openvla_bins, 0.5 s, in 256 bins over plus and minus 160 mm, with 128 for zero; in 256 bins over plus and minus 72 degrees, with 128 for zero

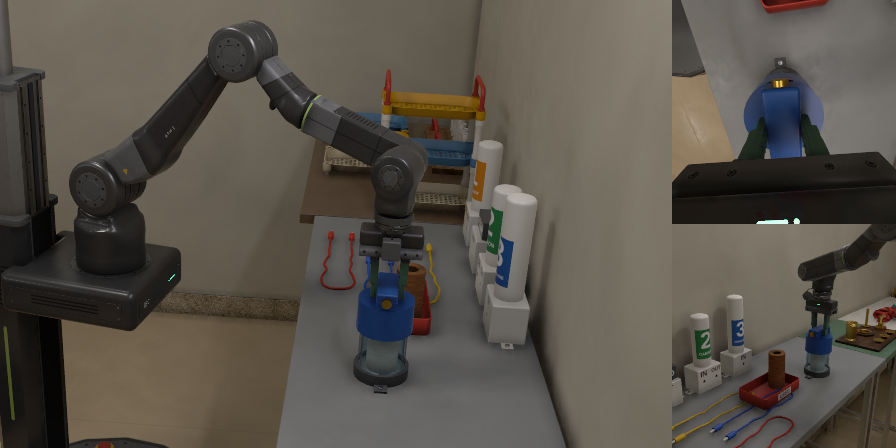R 92 119 1650, -5 92 38, 100 7 -4, 38. Camera 1743, 6 -92 -38

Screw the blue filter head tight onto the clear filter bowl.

129 125 127 128 127 128 134
